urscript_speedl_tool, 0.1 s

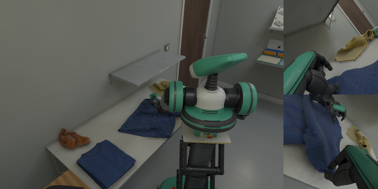R 394 1121 1496, -5 100 6, -70 -8 71, 0, tips 15 36 125, 17 51 126, 6 45 63, -10 43 56, -22 42 51. L 118 1132 1723, 2 77 64, -3 64 -77, 22, tips 15 -22 124, 15 -73 125, 6 -43 71, -10 -40 64, -21 -39 58. Base. Camera 1170, -1 53 85, 100 2 0

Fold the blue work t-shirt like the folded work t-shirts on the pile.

speedl(in_tool([0.000, 0.000, 0.000, 0.00, 0.00, 0.00]), a=5) # right
rq_move(255) # right
set_thumb([0.000, 0.000, 0.000]) # right
set_index([0.000, 0.000, 0.000]) # right
set_middle([0.000, 0.000, 0.000]) # right
set_ring([0.000, 0.000, 0.000]) # right
set_little([0.000, 0.000, 0.000]) # right
speedl(in_tool([0.000, 0.000, 0.000, 0.00, 0.00, 0.00]), a=5) # left
rq_move(190) # left
set_thumb([0.000, 0.000, 0.000]) # left
set_index([-0.004, 0.013, 0.003]) # left
set_middle([0.000, 0.000, 0.025]) # left
set_ring([0.001, -0.001, 0.011]) # left
set_little([-0.003, 0.002, 0.010]) # left
set_base([0.000, 0.000, 0.00])
